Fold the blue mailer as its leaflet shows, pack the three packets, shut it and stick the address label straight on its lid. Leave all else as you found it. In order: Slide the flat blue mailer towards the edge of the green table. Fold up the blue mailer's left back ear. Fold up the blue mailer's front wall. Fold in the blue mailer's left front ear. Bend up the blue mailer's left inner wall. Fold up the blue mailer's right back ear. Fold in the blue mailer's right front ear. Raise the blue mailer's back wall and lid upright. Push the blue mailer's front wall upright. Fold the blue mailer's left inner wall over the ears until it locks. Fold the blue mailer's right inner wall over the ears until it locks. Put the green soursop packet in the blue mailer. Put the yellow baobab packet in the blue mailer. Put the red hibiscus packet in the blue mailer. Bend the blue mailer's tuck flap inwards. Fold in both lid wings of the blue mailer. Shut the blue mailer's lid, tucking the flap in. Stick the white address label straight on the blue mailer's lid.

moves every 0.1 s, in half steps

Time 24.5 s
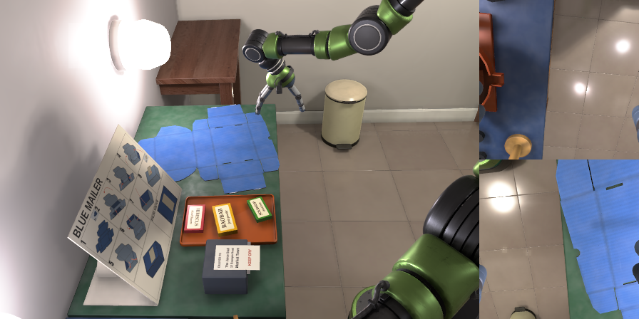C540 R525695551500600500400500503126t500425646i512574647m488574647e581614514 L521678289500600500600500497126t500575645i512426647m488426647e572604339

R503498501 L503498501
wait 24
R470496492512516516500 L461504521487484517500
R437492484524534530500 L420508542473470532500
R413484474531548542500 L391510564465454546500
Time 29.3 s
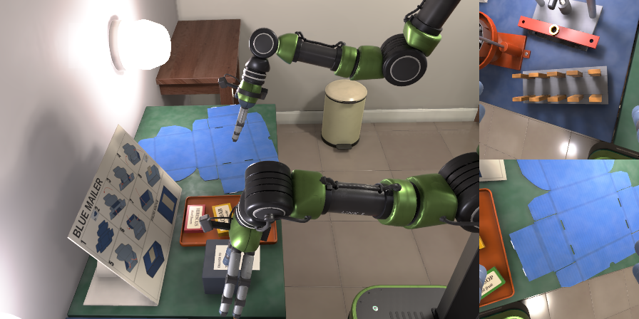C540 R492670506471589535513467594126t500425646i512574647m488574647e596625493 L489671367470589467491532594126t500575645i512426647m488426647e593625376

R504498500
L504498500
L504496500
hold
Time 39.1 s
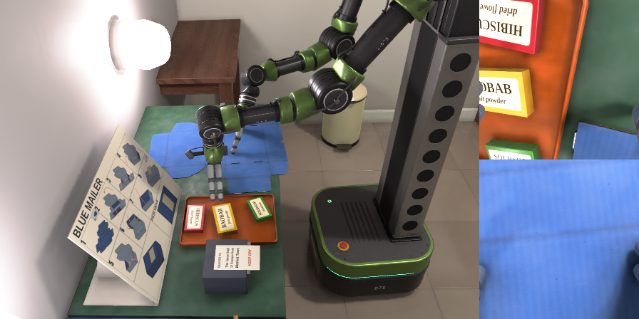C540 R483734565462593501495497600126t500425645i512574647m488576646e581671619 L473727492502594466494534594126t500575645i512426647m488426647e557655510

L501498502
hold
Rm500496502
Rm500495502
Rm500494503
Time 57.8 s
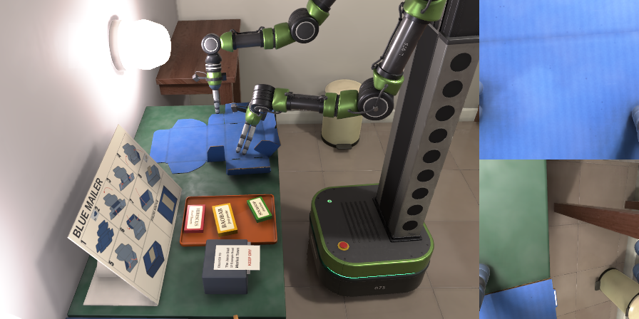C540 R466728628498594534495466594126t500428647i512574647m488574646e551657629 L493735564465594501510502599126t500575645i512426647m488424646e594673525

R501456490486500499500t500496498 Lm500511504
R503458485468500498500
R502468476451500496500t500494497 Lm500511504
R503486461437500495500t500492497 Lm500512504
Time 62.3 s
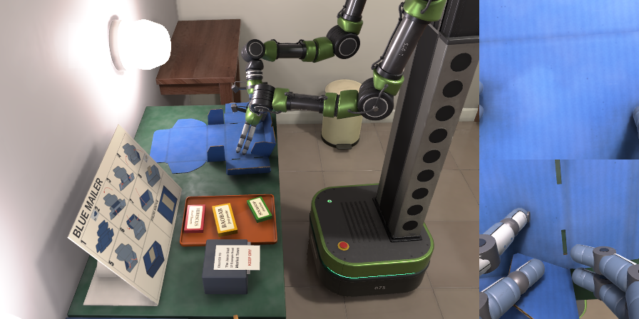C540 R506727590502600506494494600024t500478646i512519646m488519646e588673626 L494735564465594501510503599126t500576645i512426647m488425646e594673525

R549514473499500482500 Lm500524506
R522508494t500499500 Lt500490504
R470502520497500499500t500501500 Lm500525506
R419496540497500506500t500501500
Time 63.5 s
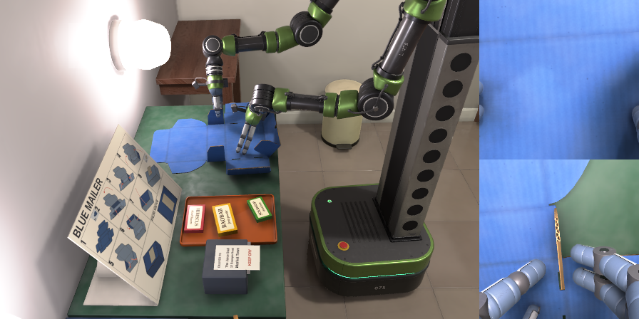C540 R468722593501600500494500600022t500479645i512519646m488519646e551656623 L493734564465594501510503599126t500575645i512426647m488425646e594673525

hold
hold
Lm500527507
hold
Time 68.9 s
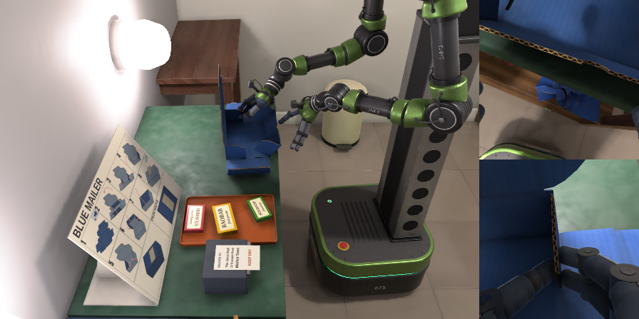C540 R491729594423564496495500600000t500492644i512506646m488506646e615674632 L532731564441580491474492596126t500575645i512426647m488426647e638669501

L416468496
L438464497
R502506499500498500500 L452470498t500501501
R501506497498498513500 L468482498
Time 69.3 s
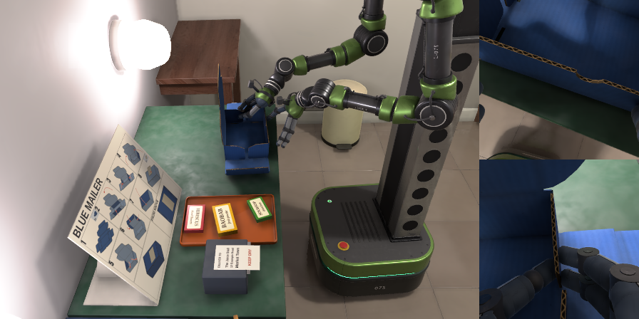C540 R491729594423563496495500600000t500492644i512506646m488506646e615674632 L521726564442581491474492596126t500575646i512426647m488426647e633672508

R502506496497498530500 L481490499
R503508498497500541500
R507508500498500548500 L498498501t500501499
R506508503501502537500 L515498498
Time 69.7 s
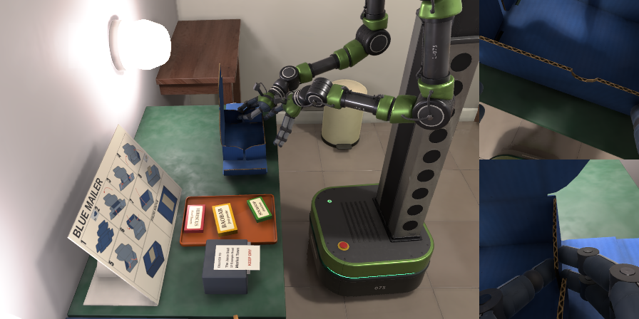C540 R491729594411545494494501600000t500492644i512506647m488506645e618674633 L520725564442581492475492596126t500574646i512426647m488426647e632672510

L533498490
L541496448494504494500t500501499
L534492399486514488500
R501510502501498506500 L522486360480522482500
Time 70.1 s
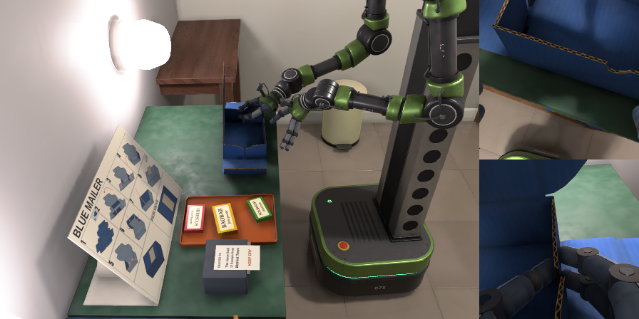C540 R491729594409542496495501600000t500492644i512506647m488506645e618674633 L526724554444582490478497597126t500576645i512426647m488426647e638671508

L514484346480526477500
L512488342483522475500
L508492340487514473500
L504498337490506471500
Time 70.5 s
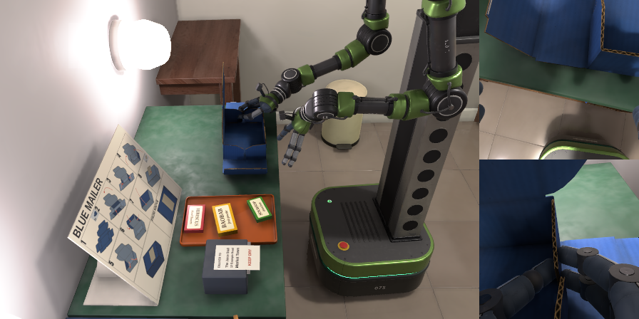C540 R491729594409542495495501600000t500492644i512506647m488506645e618674633 L528722528454588489490507599126t500576645i512426647m488426647e642670520

L501502335491500468500
L500504333491498466500
L498504334491496466500
L488508338492496463500
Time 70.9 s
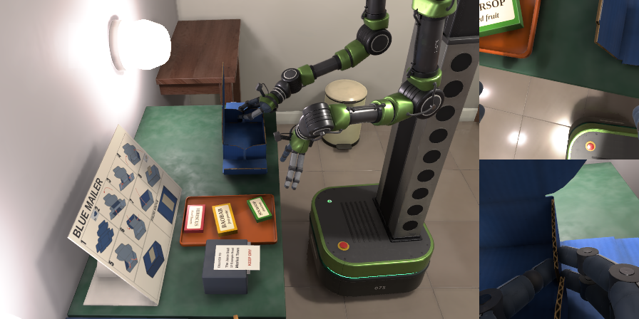C540 R491729594410542495495501600000t500492644i512506647m488506645e618674633 L528723501471594485491513599126t500576645i512426647m488426647e627674526

L473510347492496463500
L430516385491496461500
L388522436491498461500
L364528497493498465500
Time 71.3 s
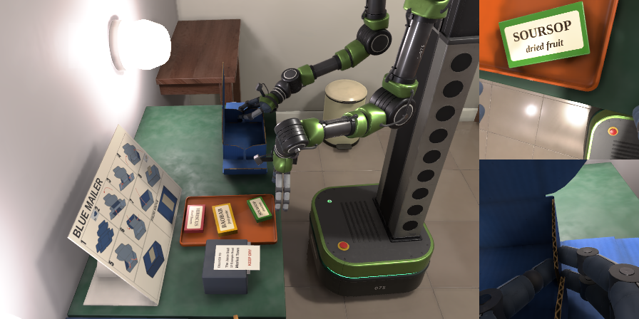C540 R491729594410542495495501600000t500492644i512506647m488506645e618674633 L517727483492598481493518598126t500576645i512426647m488426647e603674515

L364528545494500474500
L400524579
R504506502 L443516596499500494500
L479510582
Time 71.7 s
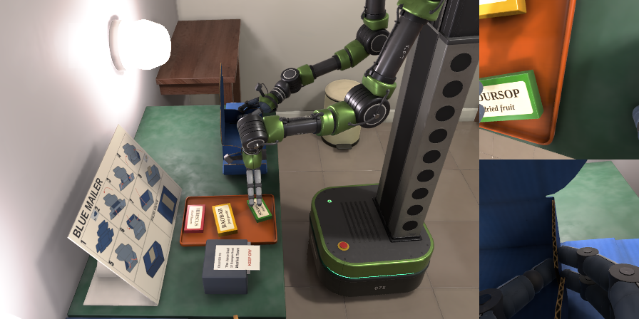C540 R491729594410543495495501600000t500492644i512506647m488506645e618674633 L501731495501598479495521598126t500576645i512426647m488426647e584670512

L496504556
L502498527t500499501
L501492513504500500500
L502484508508500502500t500505498
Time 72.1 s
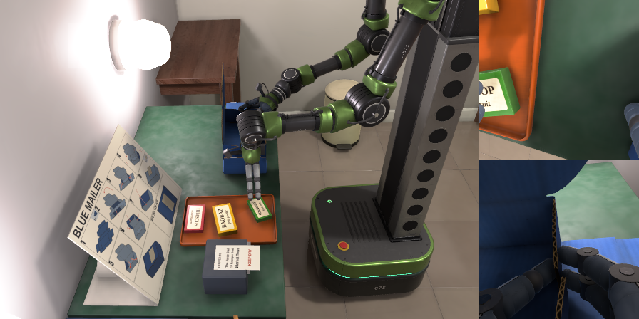C540 R491729594410542495495501600000t500492644i512506647m488506645e619674633 L501731499501598480495520598126t500569648i512426647m488426647e585670513

L502474508510500506500t500508497
L504460514511502510500t500510496
L503450521508502514500t500511495
L503456521t500512495
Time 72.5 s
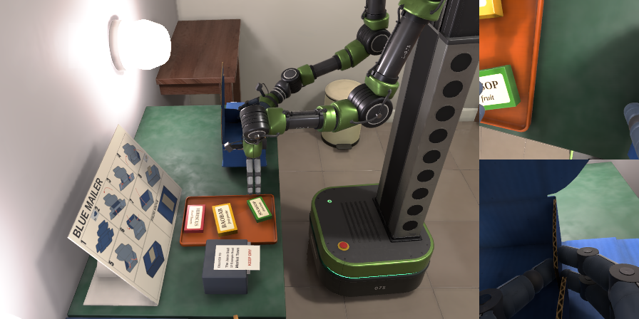C540 R491729594410542495495501600000t500492644i512506647m488506645e619674633 L500724501496599485494515599126t500569648i512426647m488426647e587671513

L505472516504500507500t500513494
Lt500513494
L503498505t500512494
Lt500511495
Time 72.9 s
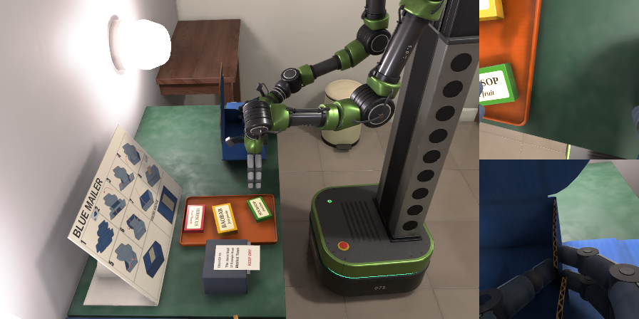C540 R491729594410543495495502600000t500492644i512506647m488506645e618674633 L501722502494599486494513599126t500576645i512426647m488426647e588671514

hold
Lt500508496
Lt500504497
Lt500502498
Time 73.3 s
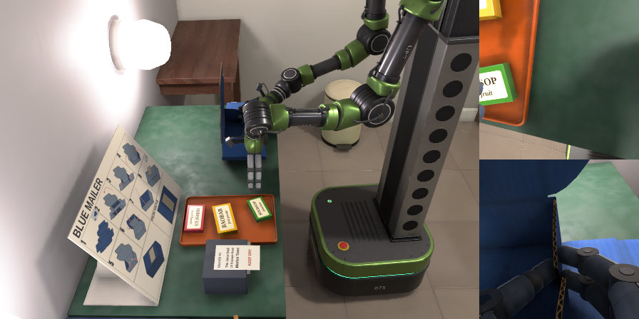C540 R491729594410542495495501600000t500492644i512506647m488506645e619674633 L501722503494599486494513599126t500580643i512426647m488426647e588671514

Lt500501499
L499496505502502503500t500493502i500504500m500505500
L487488526520506511500t500483503i500512500m500512500
L476476554540510521500t500483502i500512500m500511500
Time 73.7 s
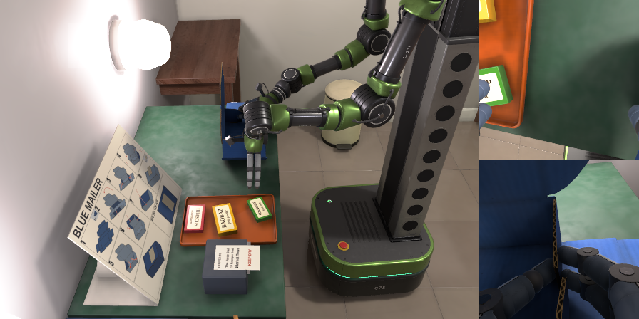C540 R491729594410542495495501600000t500492644i512506647m488506645e619674633 L500721505491599491495508600116t500567646i512434647m488434647e589671514

L474470578547510525500t500487500i500511499m500511499
L479470594544510528500t500490500i500511500m500511500
L482478599538508529500t500490500i500512500m500511500
L482488599534508531500t500489500i500512500m500512500
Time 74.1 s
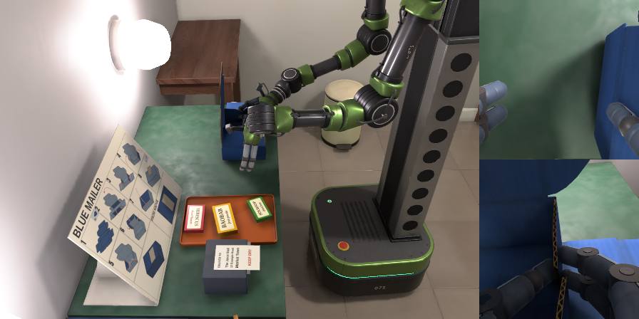C540 R491729594410543495495502600000t500492644i512506647m488506645e619674633 L495717520476596517502483599085t500550646i512448647m488448647e591672514

L476500593533510532500t500490500i500512500m500511500
L472512583530510531500t500489500i500512500m500512500
L470524571525510531500t500489500i500512500m500512500
L470534559520508530500t500488500i500512500m500512500
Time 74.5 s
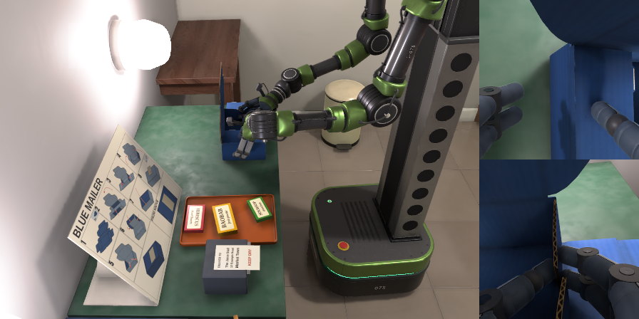C540 R491729594410543495495502600000t500492644i512506647m488506645e618674633 L490719534461586534512468594057t500536646i512463647m488462647e594673516

L473538546511504531500t500488500i500512500m500512500
L478538534499500531500t500487500i500512500m500512500
L484536524489494529500t500501500i500512500m500512500
L490534515478488527500i500512500m500513500
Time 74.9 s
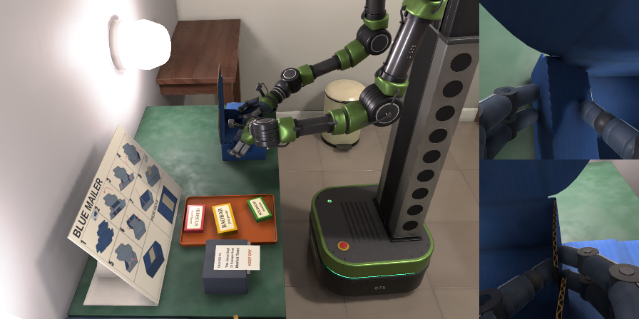C540 R491729594410543495495502600000t500492644i512506647m488506645e618674633 L486724540447578534517471594035t500528646i512476647m488476647e596673517

L497530506469478525500i500505500m500513500
L503528501462472522500t500492498i500500499m500500499
L505530497467472522500t500484496i500502498m500501498
L506528494472476519500t500480494i500507497m500503497
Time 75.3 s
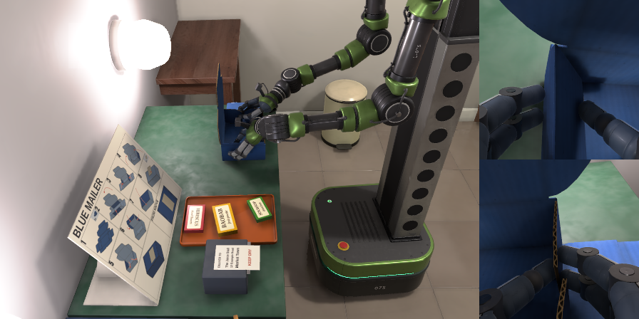C540 R491729594410543495495502600000t500492644i512506647m488506645e618674633 L486729540434575511505491599026t500523644i512480646m488480646e605674520

L503524494481482516500t500487496m500507497
L503518494485488511500t500490498i500506498m500507498
L501514495i500505499
hold
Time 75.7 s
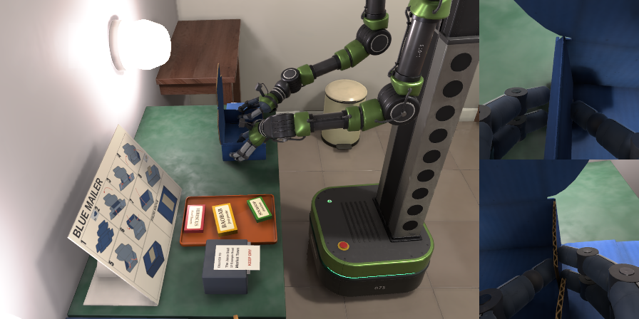C540 R491729594410543495496502600000t500492644i512506647m488506645e618674633 L486731539429571501499498600015t500516643i512485644m488484644e610675520

Lt500493498i500505499m500504499
Lt500493498
Li500505499
Lt500493498
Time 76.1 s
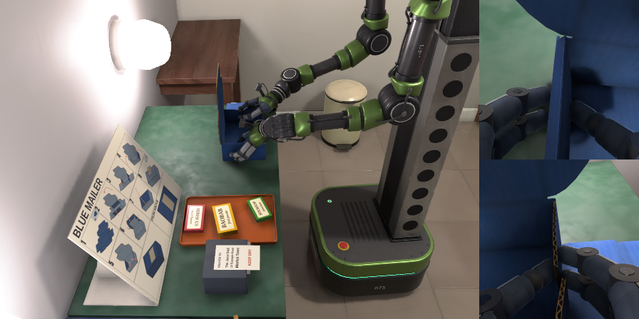C540 R491729594410543495495502600000t500492644i512506647m488506645e618674633 L486732539429570500499499600014t500516643i512486644m488485644e610675520

Lm500504500
L501506497500500500500t500487496i500509497m500508498
L501506497499500503500t500483493i500512495m500512496
Li500512495
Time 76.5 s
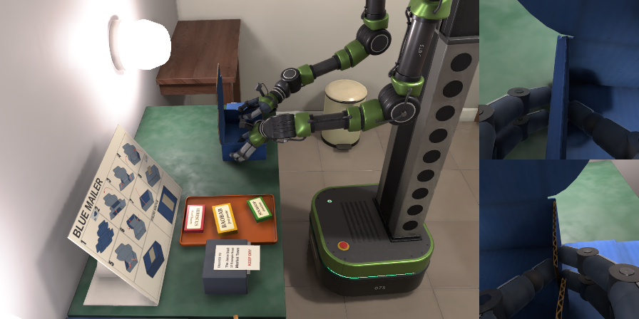C540 R491729594410543495495502600000t500492644i512506647m488506645e618674633 L486732539428570500499499600009t500513642i512487644m488487644e610675520

L501506497499500503500t500484493i500513495m500512496
L501506497499500503500m500512496
L501508497499500505500
Lt500484493i500512496
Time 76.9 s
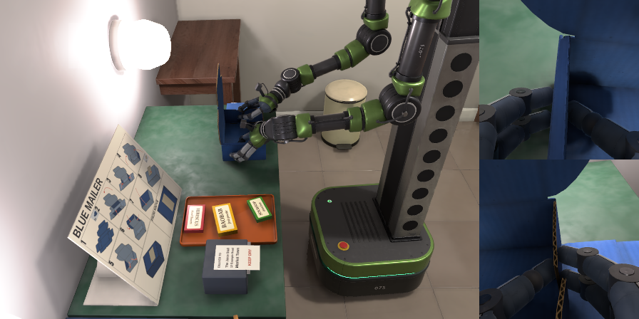C540 R491729594410543495495502600000t500492644i512506647m488506645e618674633 L486732538426568499499500600007t500512642i512488644m488488644e611675520

Rm500486493
hold
hold
L500504500
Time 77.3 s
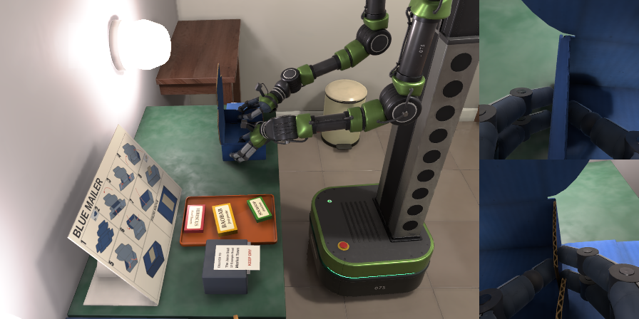C540 R491729594410543495495502600000t500492644i512506647m488506645e618674633 L486732538426567499499500600006t500511642i512489644m488488644e611675520

Lt500487495i500510497m500509498
L500506500500500504500t500491497i500507498m500506499
L502506499501500509500t500494498i500505499m500504500
L502510499501500513500t500495498i500504499m500503499
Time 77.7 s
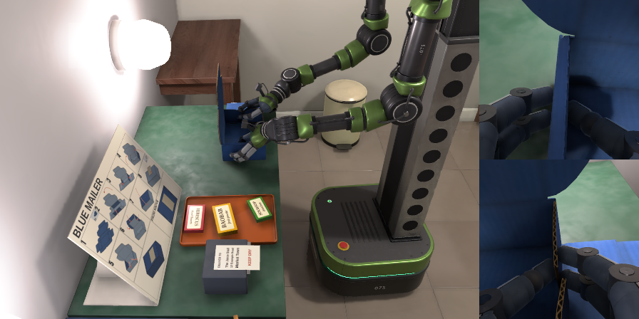C540 R491729594410543495495502600000t500492644i512506647m488506645e618674633 L486732538424566499499500600007t500512643i512488645m488488645e612675520

L502512499501500513500t500496499i500503499m500502499
L502518499500500512500t500497499m500501499
L502522499500500512500t500497500i500502500m500502500
L503524501500502512500t500498500
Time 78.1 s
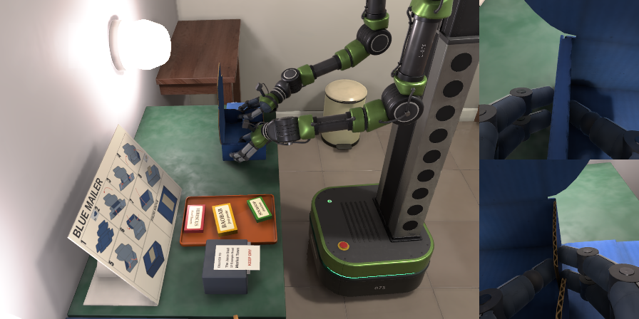C540 R491729594409542495495501600000t500492644i512506647m488506645e618674633 L486732538423564498497501600007t500511643i512488645m488488645e612675520

L503526501501502513500
hold
L503524501
hold
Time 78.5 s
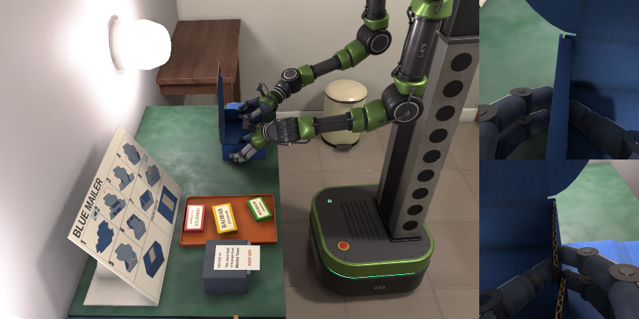C540 R491729594409542495496502600000t500492644i512506647m488506645e618674633 L486732538422563497497502600007t500512643i512488645m488488645e612675520

hold
hold
hold
Rt500515493i500486494m500490496 L505512501
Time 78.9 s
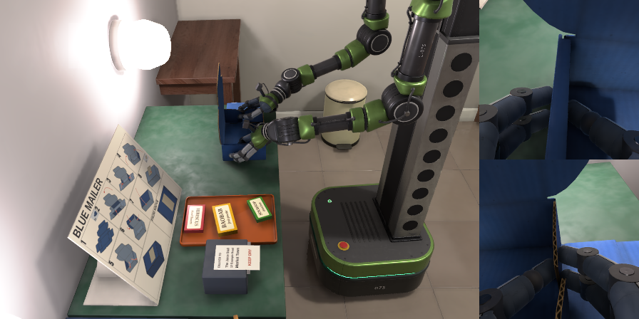C540 R491729594410542495496502600000t500492644i512506647m488506645e618674633 L486732538422563496498503600007t500512643i512488645m488488645e612675520

Rt500504498i500496498m500497499 L505502501t500499500i500501500m500501500
R502504499t500499500i500501500m500501500 L504496502t500501500i500499500m500499500
Rt500498500i500502500m500502500 L503492501t500502500i500497500m500497500
R503502501t500497500i500503500m500503500 L503490501t500504500i500496500m500496500
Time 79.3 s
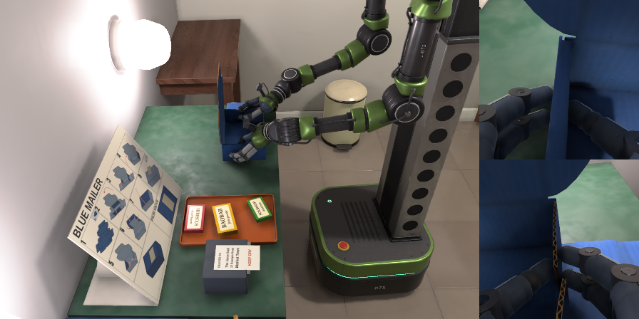C540 R491729594409542495495501600002t500489645i512508647m488508646e619674633 L486732538421562498497501600011t500514644i512486645m488486645e613675520

R503496501503498505500t500496500i500505500m500504500 L503486501t500504500i500496500m500496500
R506466499502500496500t500486500i500515500m500514501 L503476501t500505500i500496500m500496500
R508432498503502485500t500475500i500519500m500521501 L501462502t500505501i500496501m500496501
R509402499504504475500t500468499i500521500m500523501 L501448502t500504501
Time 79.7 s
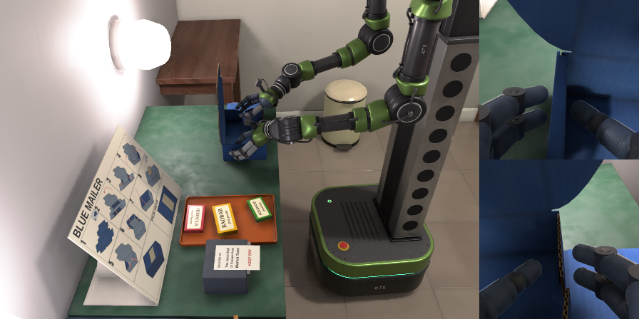C540 R492723594412547495495501600036t500471645i512523647m488524647e620674634 L486727538420560499498500600021t500519644i512481646m488481646e615675520

R511392519506506459500t500472500i500525500m500527501 L505420501502502487500t500503501i500497501m500497501
R512398544510510446500t500476500i500530499m500529500 L511396503502502471500t500502501
R511424577514514434500t500477500i500531499m500528499 L515384505500500453500
R510456603520518428500t500479501i500530499m500530499 L520394514500498444500
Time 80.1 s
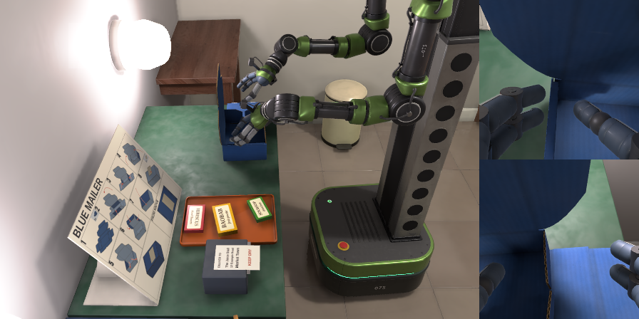C540 R494708601430571502499496600102t500438646i512558647m488557647e619674633 L488712539430572500499499600025t500522645i512480646m488480646e614675520

R509480618522518427500i500517500m500520499 L521434543497496439500
R507492623524516426500t500492500i500511499m500512499 L521474576495496436500
R506506629523514429500t500495499 L519508600492496435500
R504526632523512433500m500501500 L518528605491496438500
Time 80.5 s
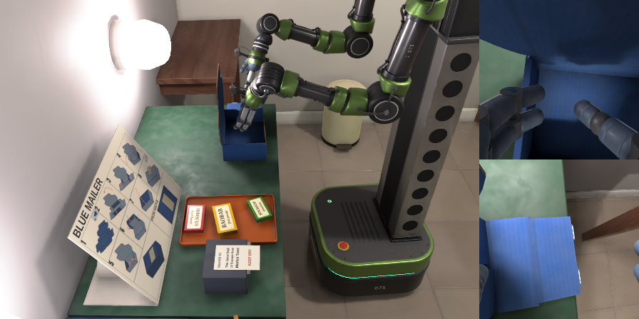C540 R495708622464592518504483598126t500426646i512573647m488574646e602675630 L491708551460592496498503600026t500522645i512479646m488479646e600674522

R499554633521508441500 L514558587494498450500
R495576630520506451500 L513588562496498465500
R492590628520504458500 L509614532
R493588618521502465500 L505622513500500493500
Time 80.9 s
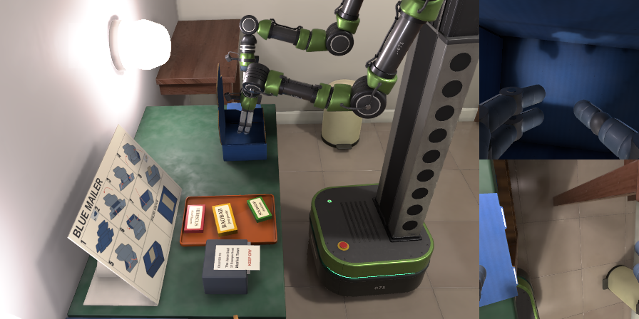C540 R495720644492595529501471596126t500425645i512574646m488574646e587673633 L493722561479597493497506600026t500522645i512479646m488479646e590672526

R496564584515502475500 L504602502
L503574501502500499500
R501510513 L505550501
L508538502
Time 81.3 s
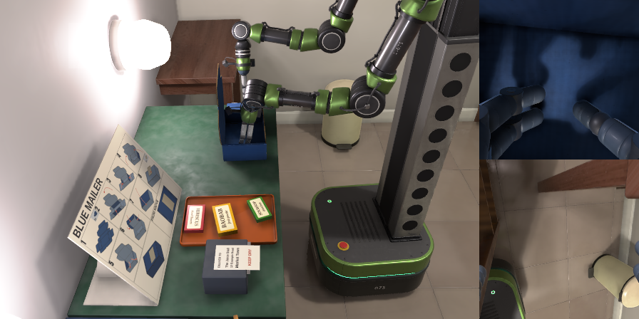C540 R495726652500594534499466594126t500425645i512574646m488574646e580671635 L493734561479598494497506600025t500521645i512479646m488479646e589671526

L509530499
Lt500502501
Lt500503501
Lt500503501m500499501
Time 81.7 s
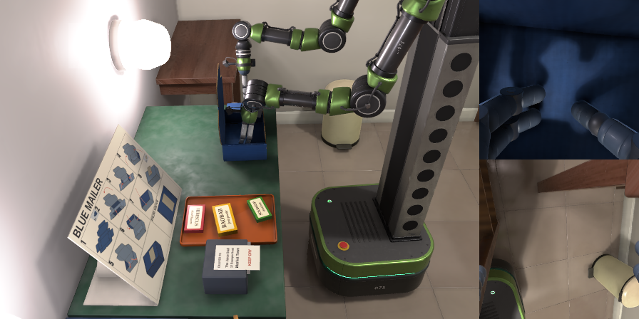C540 R495727652500594534499466594126t500425645i512574646m488574646e579671635 L493734562479598494497506600024t500520644i512479646m488477645e589671526

L510528497t500499500i500503499m500502500
Lt500495499i500506498m500504500
Lt500492498i500508497m500508499
Lt500490498i500508498m500510499
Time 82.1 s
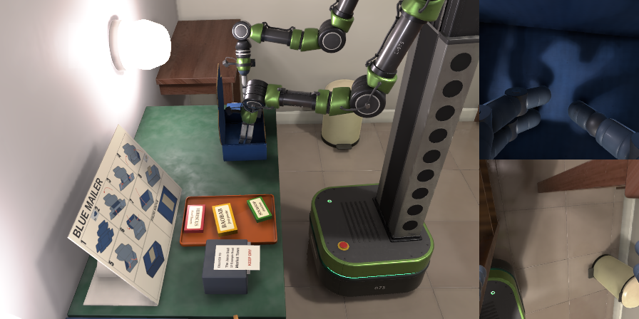C540 R495727652500594534499466594126t500425645i512574646m488574646e579671635 L493734562479598494497506600016t500515642i512486644m488477644e589671526

R501498497 Lt500492498
Lt500498500i500501500m500508501
R499498498 L510522501t500503501i500497501m500505502
Lt500506503i500495502m500503503
